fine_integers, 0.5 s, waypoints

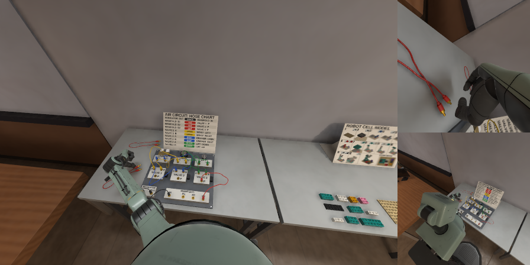R 631 487 78, 33 -29 -90, 74 67 6, 11, tips 22 35 129, 24 77 131, 8 52 89, -13 48 80. Base. Head 3 44. Camera 112 5 889, 72 4 -70, 5 -100 0
63053,48668,7814,11118,24600,-1761,1066,2246,3498,12898,2378,7708,13073,827,5239,8938,-1339,4798,7999,0,0,0,527,7694

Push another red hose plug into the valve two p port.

62435,49534,5173,10860,25038,-1658,1114,2251,3502,12898,2379,7699,13076,827,5241,8951,-1340,4790,7999,4,0,-2,531,7701
